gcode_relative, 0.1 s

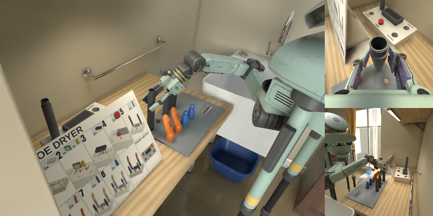R 572 293 955, 11 75 -65, 99 -14 0, 50. Base. Camera -68 702 1514, 64 -47 -61, -55 -83 6

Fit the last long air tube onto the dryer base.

G91 G1 X0.0 Y0.0 Z0.0 A0.0 B0.0 C0.0 S10.1
